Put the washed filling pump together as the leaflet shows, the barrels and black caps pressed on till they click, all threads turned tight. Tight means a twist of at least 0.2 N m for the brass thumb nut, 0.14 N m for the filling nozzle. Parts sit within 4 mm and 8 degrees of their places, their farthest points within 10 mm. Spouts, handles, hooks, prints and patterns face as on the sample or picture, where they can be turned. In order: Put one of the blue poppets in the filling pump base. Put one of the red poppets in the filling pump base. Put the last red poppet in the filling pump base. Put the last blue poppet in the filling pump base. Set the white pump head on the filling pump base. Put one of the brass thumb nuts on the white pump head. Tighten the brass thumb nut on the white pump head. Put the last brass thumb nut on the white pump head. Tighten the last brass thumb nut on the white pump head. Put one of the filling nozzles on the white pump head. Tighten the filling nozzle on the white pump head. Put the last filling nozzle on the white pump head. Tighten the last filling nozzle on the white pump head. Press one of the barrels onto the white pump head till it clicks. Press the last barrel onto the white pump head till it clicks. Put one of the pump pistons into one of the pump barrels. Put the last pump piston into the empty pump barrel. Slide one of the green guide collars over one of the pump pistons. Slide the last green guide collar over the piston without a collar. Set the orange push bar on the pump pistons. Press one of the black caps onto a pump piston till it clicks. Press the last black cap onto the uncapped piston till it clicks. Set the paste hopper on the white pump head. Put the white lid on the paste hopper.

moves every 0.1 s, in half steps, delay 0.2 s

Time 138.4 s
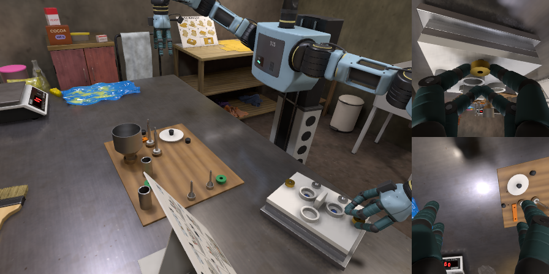C532 R457562521500600500533500406112t519434631i519566631m481566631r481434631e499521584 L600622357451582530448501414021t519518630i519481631m481497630r481507630e644557413

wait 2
L502498502t500491498i500515495m500513494r500487494
L502496502t500499499i500503499m500502499r500498499
Lt500502500i500498500m500498500r500502500
L500496502t500503500i500496500m500496500r500504500
Lt500505500i500495500m500491500r500509500
Lt500505500i500495500m500485500r500512500
Lt500501501i500499500m500486501r500510501
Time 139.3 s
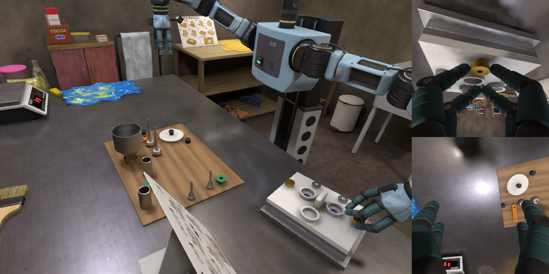C532 R457562521500600500533500406112t519434631i519566631m481566631r481434631e499521584 L600622357451582530448501414031t519523630i519476631m481490630r481514630e644557413

Lt500498501i500502500
Li500503500r500503500
Lr500502500
L501498504
Lm500499500
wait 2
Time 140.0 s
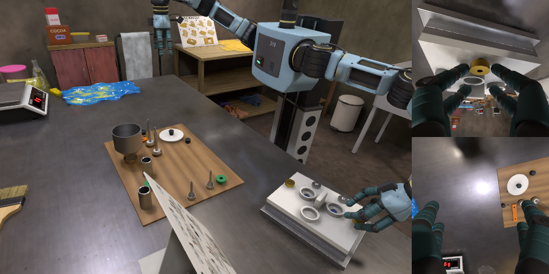C532 R457562521500600500533500406112t519434631i519566631m481566631r481434631e499521584 L599621357451582530448501414029t519522631i519477631m481478631r481522631e644557413

L499498504495500493500
L497498505488500485500
L497498506485500478500
L497498506485500478500
L501498510490500485500
